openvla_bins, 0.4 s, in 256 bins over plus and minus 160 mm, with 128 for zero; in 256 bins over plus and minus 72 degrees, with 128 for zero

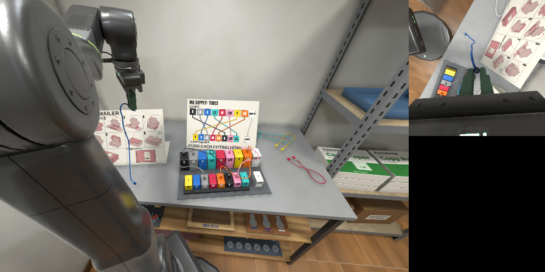R -246 -107 543, -18 73 66, -55 -63 55, 11. Base. Head -38 39. Camera 681, 0 -78 -62

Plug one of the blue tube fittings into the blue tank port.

127 128 128 128 128 128 0 128 128 128 128 128
